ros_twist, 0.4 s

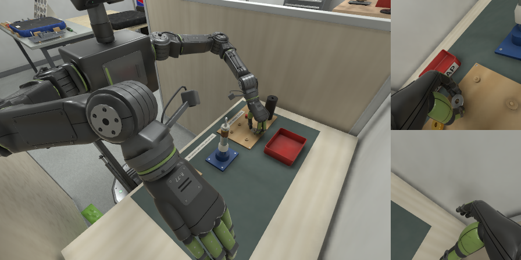R 653 -244 310, 0 0 -100, 100 0 0, 96, tips 15 -12 123, 21 106 124, 4 106 125, -13 107 122, -28 104 102. L 512 331 24, 2 -1 -100, -94 33 -3, 25, tips 15 -26 124, 23 -65 125, 6 -67 125, -10 -43 56, -22 -42 51. Base. Camera 739 -344 645, -49 55 -68, 77 64 -3

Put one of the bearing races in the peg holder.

right_twist: {linear: {x: 0.000, y: 0.000, z: 0.000}, angular: {x: 0.00, y: 0.00, z: 0.00}}
right_gripper: {position: 0.096}
right_thumb: {thumb_x: 0.000, thumb_y: 0.000, thumb_z: 0.000}
right_index: {index_x: 0.000, index_y: 0.000, index_z: 0.000}
right_middle: {middle_x: 0.000, middle_y: 0.000, middle_z: 0.000}
right_ring: {ring_x: 0.000, ring_y: 0.000, ring_z: 0.000}
right_little: {little_x: 0.000, little_y: 0.000, little_z: 0.000}
left_twist: {linear: {x: 0.001, y: 0.001, z: 0.022}, angular: {x: 0.00, y: 0.00, z: 0.00}}
left_gripper: {position: 0.034}
left_thumb: {thumb_x: 0.001, thumb_y: 0.035, thumb_z: 0.005}
left_index: {index_x: 0.001, index_y: -0.018, index_z: 0.001}
left_middle: {middle_x: 0.000, middle_y: -0.031, middle_z: 0.007}
left_ring: {ring_x: 0.000, ring_y: 0.003, ring_z: 0.000}
left_little: {little_x: 0.000, little_y: 0.000, little_z: 0.000}
cmd_vel: {linear: {x: 0.000, y: 0.000}, angular: {z: 0.000}}
